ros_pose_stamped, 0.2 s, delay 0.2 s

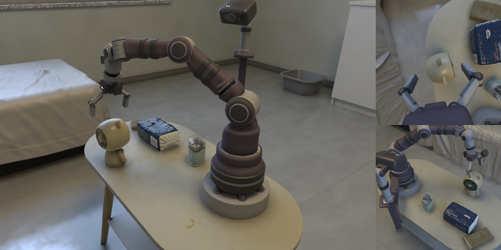R 373 -115 172, 25 -22 -94, -65 -76 0, 92. Camera 25 667 515, 14 -90 -42, -99 -15 1
pose: {position: {x: 0.3726, y: -0.1153, z: 0.1722}, orientation: {x: 0.925, y: -0.341, z: 0.159, w: 0.058}}
gripper: {position: 0.0917}

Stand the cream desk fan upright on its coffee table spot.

pose: {position: {x: 0.3601, y: -0.1029, z: 0.1589}, orientation: {x: 0.948, y: -0.305, z: 0.084, w: 0.028}}
